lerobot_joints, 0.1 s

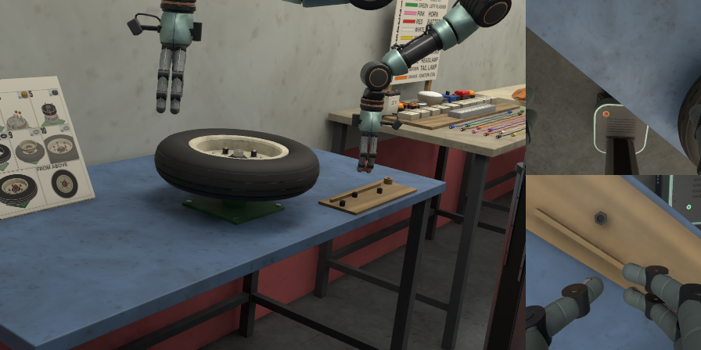R joints -38 42 93 41 -54 -86, 189 -463 84, 0 0 -100, 3 100 0, 16, tips 0 -17 145, 12 16 147, -12 16 146. L joints 49 -15 45 -10 -95 101, 637 90 315, 0 0 -100, 0 -100 0, 126, tips 0 75 145, 12 -74 147, -12 -74 147. Torso joints 939. Base. Camera 506 1303 528, -3 -96 -27, -100 1 9
{"right_j1.pos": -38.5, "right_j2.pos": 42.3, "right_j3.pos": 93.1, "right_j4.pos": 40.9, "right_j5.pos": -53.8, "right_j6.pos": -86.0, "right_grip.pos": 13, "right_thumb_x.pos": 0.0, "right_thumb_y.pos": -17.1, "right_thumb_z.pos": 145.3, "right_index_x.pos": 11.5, "right_index_y.pos": 15.7, "right_index_z.pos": 146.7, "right_middle_x.pos": -11.5, "right_middle_y.pos": 15.8, "right_middle_z.pos": 146.3, "left_j1.pos": 49.4, "left_j2.pos": -15.0, "left_j3.pos": 45.1, "left_j4.pos": -9.7, "left_j5.pos": -95.5, "left_j6.pos": 100.7, "left_grip.pos": 100, "left_thumb_x.pos": 0.0, "left_thumb_y.pos": 75.1, "left_thumb_z.pos": 145.4, "left_index_x.pos": 11.5, "left_index_y.pos": -74.1, "left_index_z.pos": 146.5, "left_middle_x.pos": -11.5, "left_middle_y.pos": -74.1, "left_middle_z.pos": 146.5, "t1.pos": 938.6, "forward.pos": 0.0, "left.pos": 0.0, "turn_left.pos": 0.0}

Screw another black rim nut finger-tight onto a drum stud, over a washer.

{"right_j1.pos": -41.0, "right_j2.pos": 41.0, "right_j3.pos": 88.0, "right_j4.pos": 42.0, "right_j5.pos": -47.6, "right_j6.pos": -92.3, "right_grip.pos": 12, "right_thumb_x.pos": 0.0, "right_thumb_y.pos": -16.3, "right_thumb_z.pos": 145.2, "right_index_x.pos": 11.5, "right_index_y.pos": 16.0, "right_index_z.pos": 146.7, "right_middle_x.pos": -11.5, "right_middle_y.pos": 15.4, "right_middle_z.pos": 146.3, "left_j1.pos": 49.5, "left_j2.pos": -15.0, "left_j3.pos": 44.9, "left_j4.pos": -9.7, "left_j5.pos": -95.4, "left_j6.pos": 100.7, "left_grip.pos": 100, "left_thumb_x.pos": 0.0, "left_thumb_y.pos": 75.2, "left_thumb_z.pos": 145.4, "left_index_x.pos": 11.5, "left_index_y.pos": -74.1, "left_index_z.pos": 146.5, "left_middle_x.pos": -11.5, "left_middle_y.pos": -74.1, "left_middle_z.pos": 146.5, "t1.pos": 938.6, "forward.pos": 0.0, "left.pos": 0.1, "turn_left.pos": 0.0}
